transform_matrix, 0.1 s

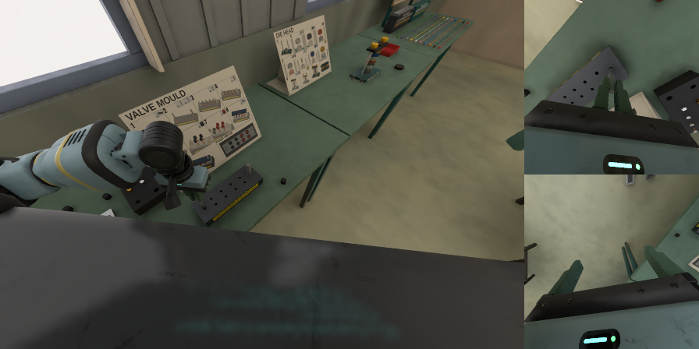R 344 -392 402, 0 0 -100, 0 100 0, 110. L 340 223 121, -1 0 -100, 0 100 0, 11. Base. Head 6 55. Camera 128 8 574, 56 6 -82, 11 -99 0
right matrix: -1.000 0.000 0.003 0.344 0.000 1.000 0.000 -0.392 -0.003 0.000 -1.000 0.402; gripper: 0.110
left matrix: -1.000 0.001 -0.007 0.340 0.001 1.000 -0.002 0.223 0.007 -0.002 -1.000 0.121; gripper: 0.011
base: 0.000 0.000 0.000
head: 0.111 0.968

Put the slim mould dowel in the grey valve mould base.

left matrix: -1.000 0.001 -0.006 0.340 0.001 1.000 -0.002 0.223 0.006 -0.002 -1.000 0.113; gripper: 0.000
